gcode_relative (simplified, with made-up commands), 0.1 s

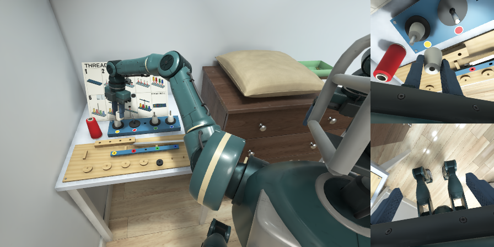R 352 -21 1063, 0 0 -100, 0 -100 0, 110. L 212 741 886, -21 0 -98, -1 -100 0, 29. Base. Camera -216 168 1417, 66 35 -66, 50 -87 4

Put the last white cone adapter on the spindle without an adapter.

T2 G91 G1 X16.8 Y-6.0 Z3.7 A0.2 B-0.4 C2.9 S20.9
